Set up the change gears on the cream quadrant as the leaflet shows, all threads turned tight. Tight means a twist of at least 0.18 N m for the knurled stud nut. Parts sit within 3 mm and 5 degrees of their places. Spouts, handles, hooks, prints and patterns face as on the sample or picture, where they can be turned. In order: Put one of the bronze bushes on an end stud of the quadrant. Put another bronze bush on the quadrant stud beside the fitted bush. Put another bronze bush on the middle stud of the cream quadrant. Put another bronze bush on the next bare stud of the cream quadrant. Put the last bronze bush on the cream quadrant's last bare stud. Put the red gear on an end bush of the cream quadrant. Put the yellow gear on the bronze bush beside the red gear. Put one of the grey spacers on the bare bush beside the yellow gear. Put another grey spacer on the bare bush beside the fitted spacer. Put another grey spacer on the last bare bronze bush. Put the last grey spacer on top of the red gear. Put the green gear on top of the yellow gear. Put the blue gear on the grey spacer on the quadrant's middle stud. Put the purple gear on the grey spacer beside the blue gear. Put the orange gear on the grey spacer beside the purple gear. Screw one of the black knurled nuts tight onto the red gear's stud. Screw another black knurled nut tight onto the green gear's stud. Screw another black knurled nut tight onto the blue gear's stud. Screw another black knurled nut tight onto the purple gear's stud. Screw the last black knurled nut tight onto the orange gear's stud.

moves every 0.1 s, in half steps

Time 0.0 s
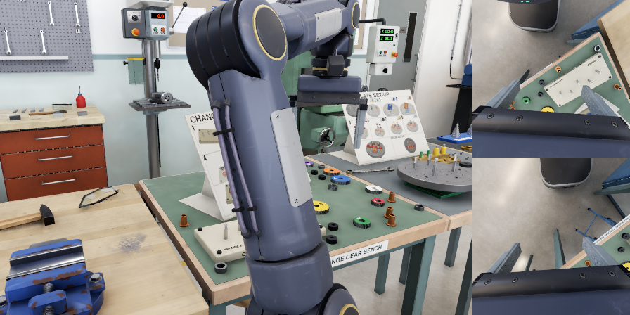C517 R631552404500600500403500524110e646497328 L544542422500600499403500524110e501496358

R501498498 L499498498
R499494498 L501494498
R499484498e500486500 L501484498e500486500
R499472498e500470500 L501472498e500470500
R501458498e500458500 L499458498e500458500
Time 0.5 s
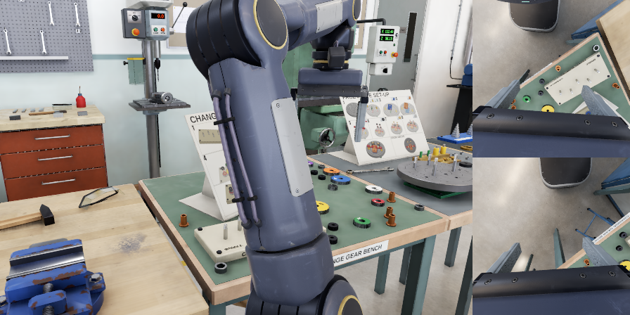C517 R630548404500600500403500524110e646494328 L544538422500600499403500524110e501494358

R501448498e499456502 L499448498e502456501
R499444498e499456502 L499444498e501456502
R499452498e499458502 L501452498e501458502
R501456498e499458502 L501456498e500458500
R501458498e499458502 L501458498e500458500
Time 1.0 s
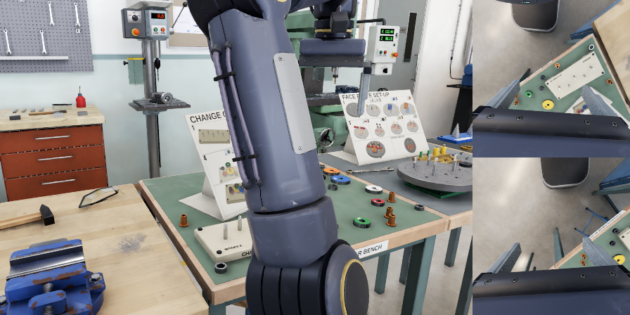C517 R631534404500600500403500524110e646483328 L544525422500600499403500524110e502482358

R499458498e500458500 L499458498e500458500
R499458498e500458500 L499458498e500458500
R499458498e500458500 L501458498e500458500
R501458498e500458500 L501458498e500458500
R501456498e500458500 L499456498e500458500
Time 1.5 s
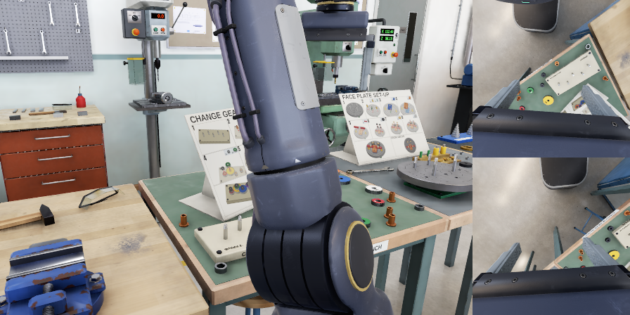C517 R631524404500600500403500524110e646472328 L544514422500600499403500524110e502471358

R501458498e502458501 L499458496e500458500
R499466498e502458501 L499466498e498458499
R499480498e500468500 L501480498e498468499
hold
hold
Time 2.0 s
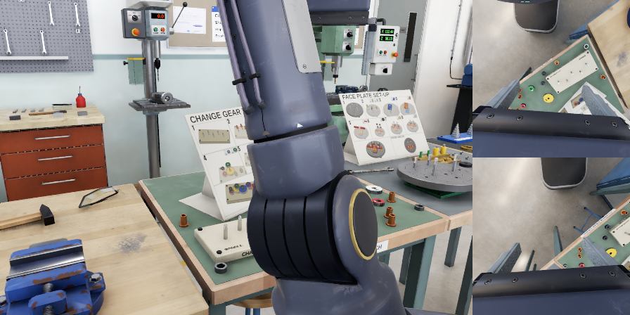C517 R630518404500600500403500524110e646463328 L544508422500600499403500524110e501462358

hold
hold
hold
B501500502
B503502510
B506504522
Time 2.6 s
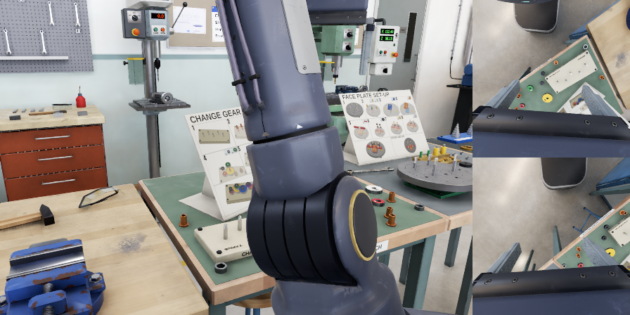C517 R629518406500600500402500522110e646463329 L542508422500600500403500522110e501462358

B510506535
B513507546
B516509557
B517511564
B519513573
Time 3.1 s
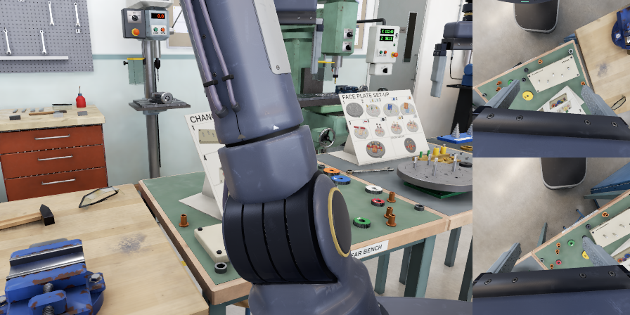C517 R606518425500600500400500503110e639463350 L518508424500600499400500503110e491462353

B521513578
B521513579
B522514581
B521514577
B520512572
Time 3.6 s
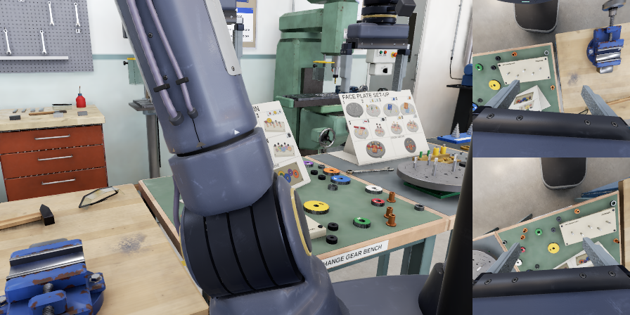C517 R567518444500600500403500474110e621463382 L483508418500600499403500475110e478462342

B518511567
B516510560
B513508550
B510506538
B508504527
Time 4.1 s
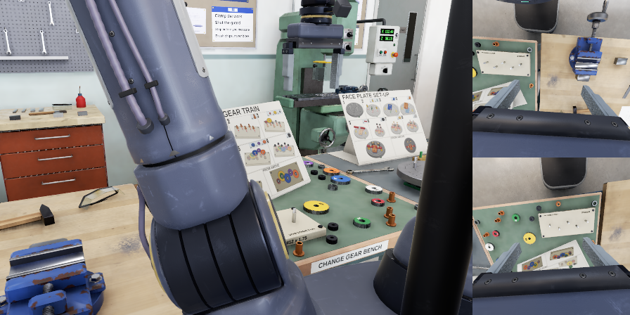C517 R540518449500600500410500457110e602463399 L462508408501600500410500457110e471462332

B504502514
hold
hold
hold
hold
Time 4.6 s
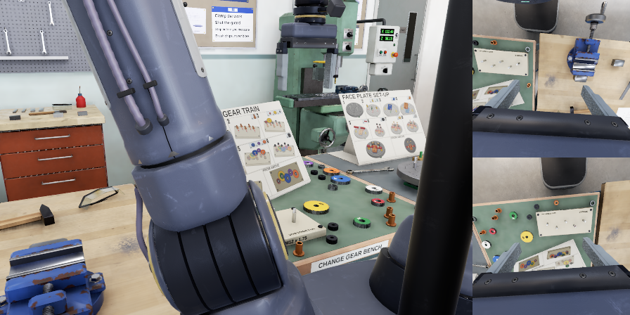C517 R538518450500600500411500455110e600463401 L461508407500600500410500456110e470462330

R498502499500500500460
R487512501500504500460
R474528505500510500460
R454550509500512500500
R439566516500512500500
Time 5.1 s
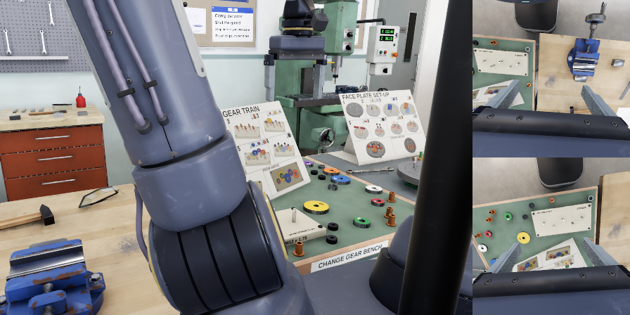C517 R533524451500600500408500460110e596464405 L461508407500600500410500456110e470462331

R430576517500512500500
R430576517502512501500
R431576515501512502460
R431574515501512502460
R429576517501512502460
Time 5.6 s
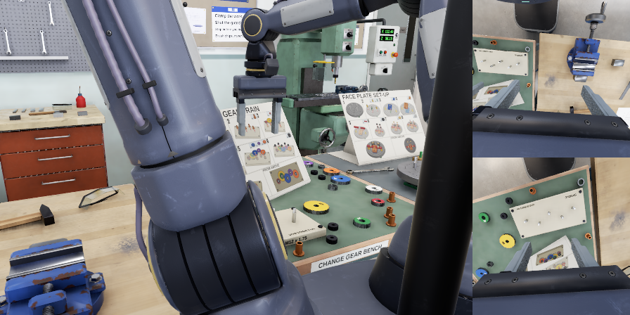C517 R512546457500600500404500472070e580469416 L461508407500600500410500456110e470462330

R431574515502512501461
R431574515500512500500
R430574517500512500500
R430576517501512502500
R430576517501512502500
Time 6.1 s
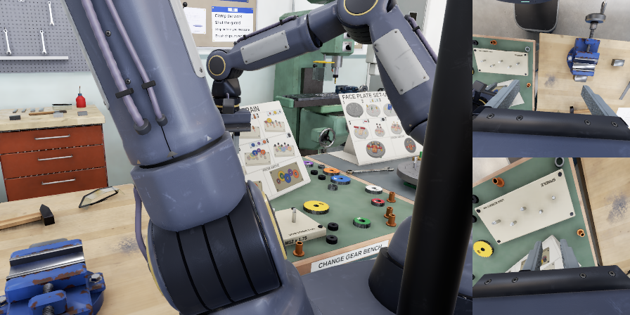C517 R493567461500600500401500483031e560480425 L461508407500600500410500456110e470462330

R430574517502512501500
R430574517502512501500
R430576517502512501500
R430576517499512502500
R437572515499512502500
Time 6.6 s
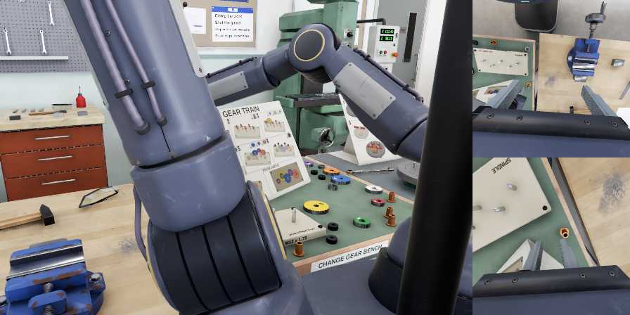C517 R474587466500600499400500494031e540499430 L461508407500600500410500456110e470462330

R446566514502512501500
R462552510502512501500
R478536504501510502500
R493516502499506502500
hold
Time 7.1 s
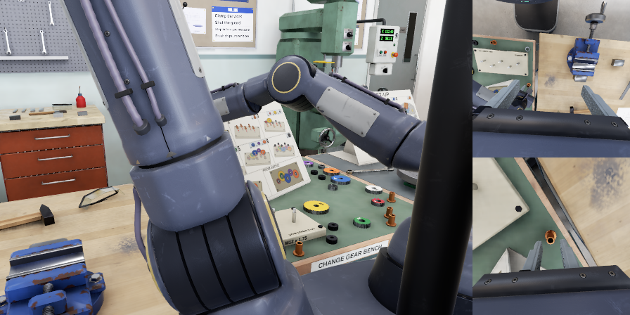C517 R467598468500600500400500502031e531513431 L461508407500600500410500456110e470462330

hold
R502498499
hold
hold
R502496499
R505496497
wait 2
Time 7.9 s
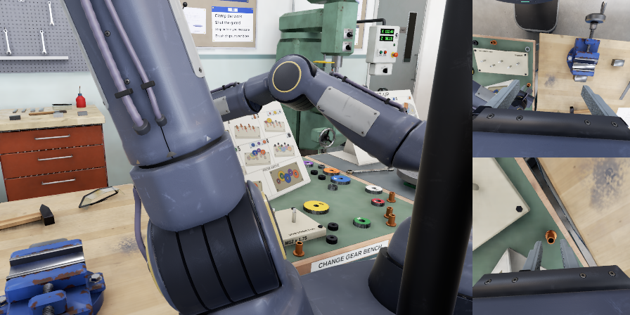C517 R467597468500600500400500502031e531513431 L461508407500600500410500456110e470462330

hold
R502512499502500501500
R502526499
R503536497
R502536499500500500488
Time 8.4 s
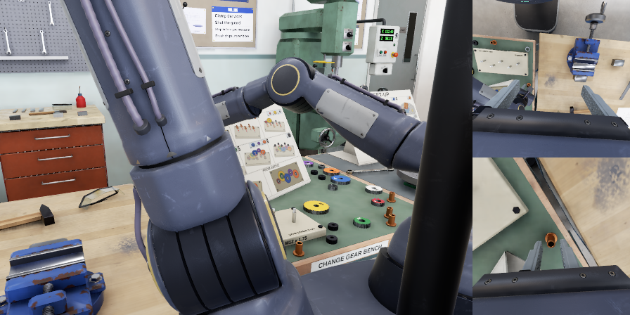C517 R467602468500600500400500502031e531514431 L461508407500600500410500456110e470462330

R502532499
R502522499
R502510499
hold
hold
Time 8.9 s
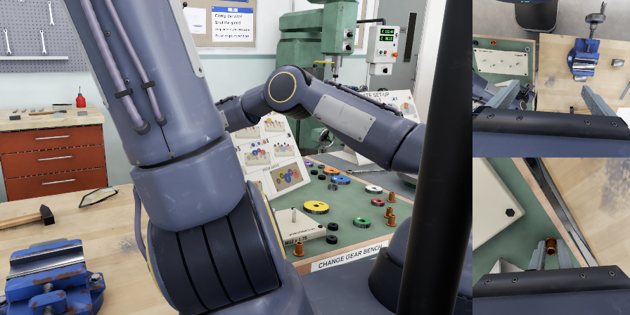C517 R467607468500600500400500502019e530517431 L461508407500600500410500456110e470462330

R502498499500500500481
hold
hold
hold
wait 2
R502478499
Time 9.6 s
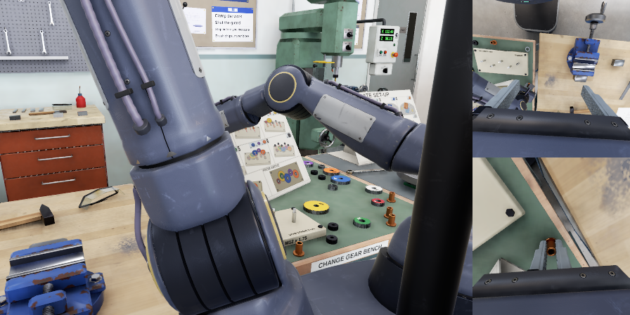C517 R467607468500600500400500502015e530517431 L461508407500600500410500456110e470462330

R506458495
R517440484
R534434468500498500500
R554442451500496500500e552412492
R568456436500496500500
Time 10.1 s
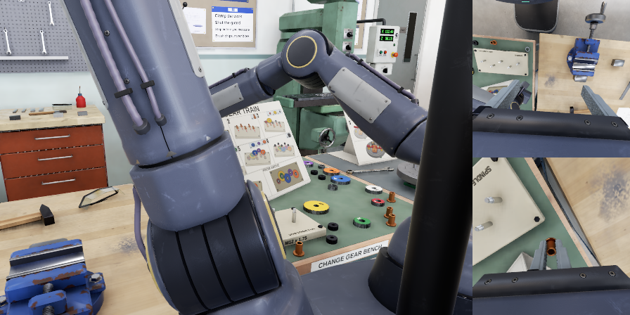C517 R475593460500600501400500500015e537502429 L461508407500600500410500456110e470462330

R576468430498496499500
R577474428498496499500
R574484432
R566492436500496500500
R549504454
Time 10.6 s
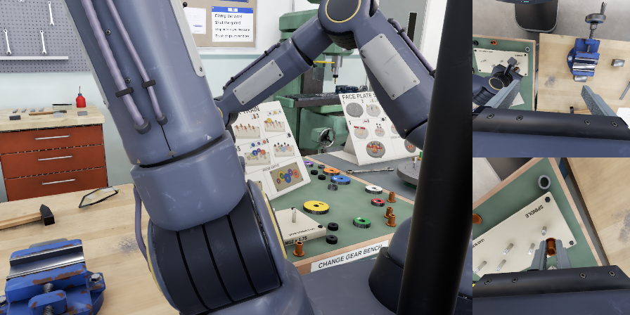C517 R493589443499600501400499497015e552483423 L461508407500600499410500456110e470462330

R529512473499496498500
R514510487
hold
R502498499
hold
R502500499
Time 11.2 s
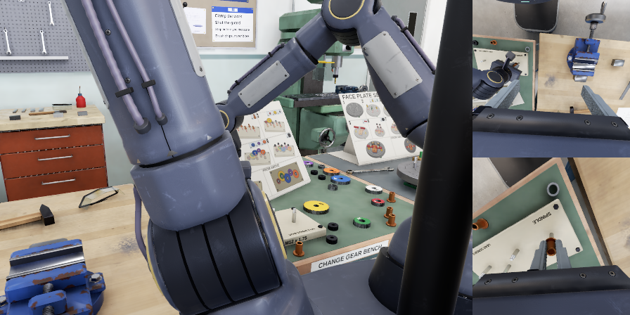C517 R496590441500600500400500495015e553481422 L461508407500600500410500456110e470462330

R502504499
R502508499
R502510499501500502500
R501514498
R501516498
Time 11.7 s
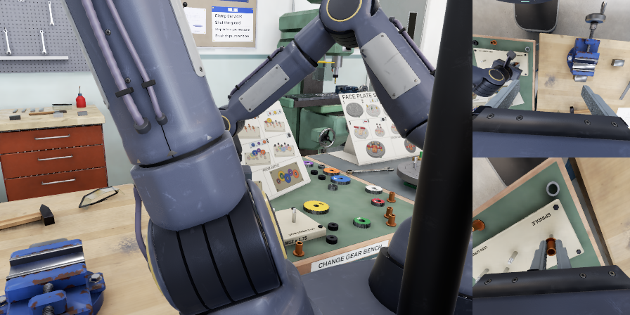C517 R496593441499600501400499496015e552482422 L461508407500600500410500456110e470462330

R502518501
R502520501
R502522499
R502522499
R502520499
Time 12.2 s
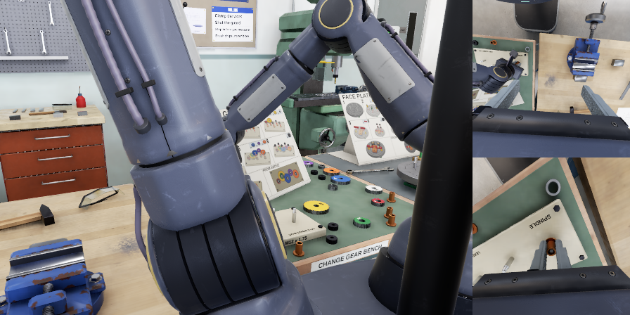C517 R496599441499600500400499495015e549485424 L461508407500600500410500456110e470462330

R502518499
R502514499
R502508499
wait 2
R502500499500500500510
hold
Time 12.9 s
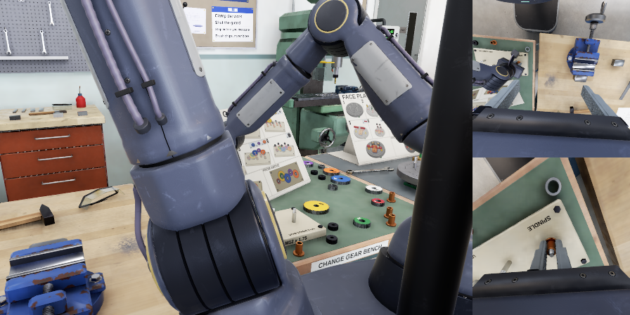C517 R496602441500600500400500496015e548486424 L461508407500600500410500456110e470462330

hold
hold
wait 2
R500488500
R500470500
R505452497500500500506
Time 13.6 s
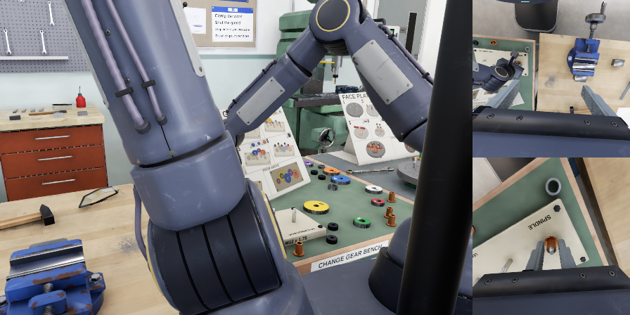C517 R496601441500600500400500496025e549485424 L461508407500600500410500456110e470462330

R512442495500502500500
R531444494
R557460491500504500500
R581484488
R594504485500504500500e559476496
